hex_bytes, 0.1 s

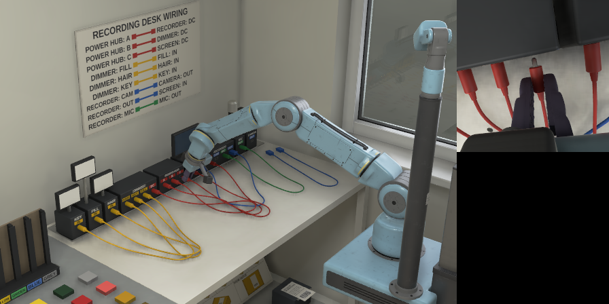R -139 1106 2218, -34 90 28, 64 0 77, 12. Base. Camera 1155, 0 41 91, 100 -1 0

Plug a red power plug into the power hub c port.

825800814800800800FFF800800800
